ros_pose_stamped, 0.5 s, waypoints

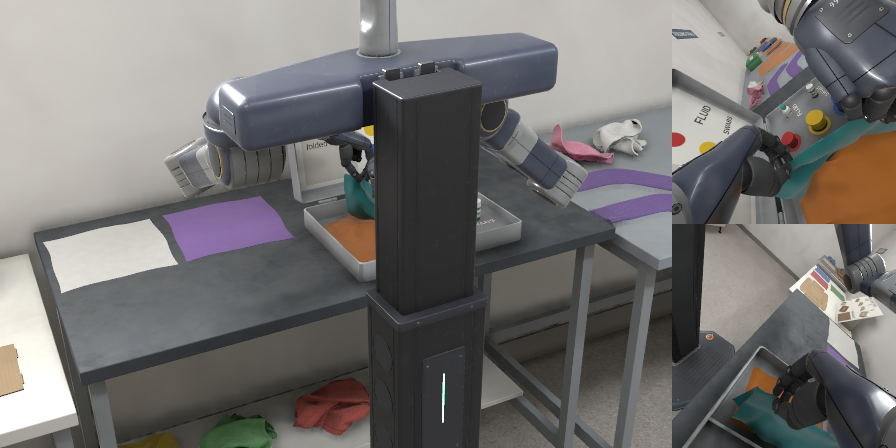R 306 -176 129, 0 -6 -100, 0 100 -6, 0, tips 16 34 124, 23 50 124, 6 47 125, -10 43 56, -22 42 51. L 467 -176 129, 0 -7 -100, 0 100 -7, 0, tips 17 -51 120, 24 -62 125, 5 -61 123, -10 -43 56, -22 -42 51. Base. Camera -1145 629 924, 81 -38 -45, -44 -90 -3
right_pose: {position: {x: 0.3063, y: -0.1759, z: 0.1290}, orientation: {x: -0.001, y: 0.999, z: -0.032, w: 0.001}}
right_gripper: {position: 0.0000}
right_thumb: {thumb_x: 0.0155, thumb_y: 0.0343, thumb_z: 0.1240}
right_index: {index_x: 0.0231, index_y: 0.0498, index_z: 0.1241}
right_middle: {middle_x: 0.0058, middle_y: 0.0467, middle_z: 0.1253}
right_ring: {ring_x: -0.0101, ring_y: 0.0427, ring_z: 0.0558}
right_little: {little_x: -0.0217, little_y: 0.0416, little_z: 0.0510}
left_pose: {position: {x: 0.4668, y: -0.1763, z: 0.1290}, orientation: {x: 0.001, y: -0.999, z: 0.034, w: 0.002}}
left_gripper: {position: 0.0000}
left_thumb: {thumb_x: 0.0172, thumb_y: -0.0506, thumb_z: 0.1200}
left_index: {index_x: 0.0239, index_y: -0.0623, index_z: 0.1246}
left_middle: {middle_x: 0.0055, middle_y: -0.0606, middle_z: 0.1231}
left_ring: {ring_x: -0.0102, ring_y: -0.0429, ring_z: 0.0562}
left_little: {little_x: -0.0219, little_y: -0.0417, little_z: 0.0508}
base: {forward: 0.0000, left: 0.0000, turn_left: 0.000}

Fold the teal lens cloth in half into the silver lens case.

right_pose: {position: {x: 0.3062, y: -0.1505, z: 0.1133}, orientation: {x: -0.001, y: 0.999, z: -0.034, w: 0.001}}
right_thumb: {thumb_x: 0.0173, thumb_y: 0.0521, thumb_z: 0.1179}
right_index: {index_x: 0.0213, index_y: 0.0442, index_z: 0.1221}
right_middle: {middle_x: 0.0051, middle_y: 0.0385, middle_z: 0.1204}
right_ring: {ring_x: -0.0105, ring_y: 0.0422, ring_z: 0.0558}
right_little: {little_x: -0.0213, little_y: 0.0416, little_z: 0.0510}
left_pose: {position: {x: 0.4674, y: -0.1518, z: 0.1129}, orientation: {x: 0.001, y: -0.999, z: 0.035, w: 0.003}}
left_thumb: {thumb_x: 0.0167, thumb_y: -0.0555, thumb_z: 0.1179}
left_index: {index_x: 0.0226, index_y: -0.0563, index_z: 0.1226}
left_middle: {middle_x: 0.0055, middle_y: -0.0582, middle_z: 0.1221}
left_ring: {ring_x: -0.0106, ring_y: -0.0420, ring_z: 0.0563}
left_little: {little_x: -0.0214, little_y: -0.0412, little_z: 0.0512}
base: {forward: 0.0000, left: 0.0001, turn_left: 0.000}
